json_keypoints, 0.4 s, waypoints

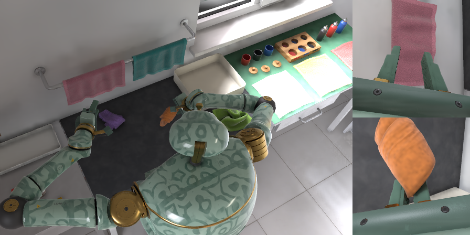R 472 -184 144, 47 21 -86, 85 15 50, 8. L 500 170 362, 79 -56 -25, -17 18 -97, 34. Base. Camera -289 329 1451, 46 -32 -83, -49 -87 6
{"right": {"points": [416.0, -208.6, 247.4, 459.9, -186.0, 137.1, 483.8, -181.8, 151.0]}, "left": {"points": [404.4, 236.5, 391.3, 495.0, 174.7, 335.5, 504.3, 164.8, 388.0]}, "base": [0.0, 0.0, 0.000]}

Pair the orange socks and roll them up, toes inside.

{"right": {"points": [426.2, -211.1, 209.3, 471.5, -188.3, 99.8, 492.6, -184.5, 112.1]}, "left": {"points": [425.1, 220.8, 455.9, 520.8, 199.4, 381.7, 542.9, 195.4, 431.0]}, "base": [0.0, 0.1, 0.000]}
